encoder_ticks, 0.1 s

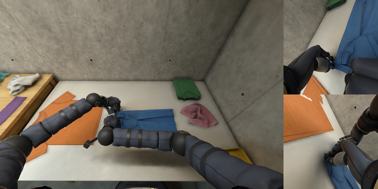R joints 39 -7 -86 84 -6 -83 59, 429 172 37, 21 -17 -96, 89 44 12, 0, tips 13 41 125, 22 52 126, 2 51 125, -12 47 122, -28 49 110. L joints 37 43 -56 94 51 -51 3, 545 172 39, -1 3 -100, -77 63 3, 0, tips 15 -38 125, 22 -53 126, 2 -50 126, -12 -47 122, -28 -49 109. Torso joints 746. Base. Head 0 49. Camera 129 1 675, 66 0 -75, 0 -100 0
2489,1966,1070,3004,1976,1098,2718,0,13,41,125,22,52,126,2,51,125,-12,47,122,-28,49,110,2473,2532,1407,3119,2628,1471,2081,0,15,-38,125,22,-53,126,2,-50,126,-12,-47,122,-28,-49,109,746,0,0,2048,2048,2602

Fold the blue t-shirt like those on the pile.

2483,2000,1091,3081,1954,1063,2718,0,17,61,117,20,37,120,4,45,122,-12,47,122,-28,49,110,2498,2514,1406,3155,2586,1403,2139,0,20,-80,103,19,-31,116,5,-37,119,-12,-47,122,-28,-50,109,746,0,0,2048,2048,2602
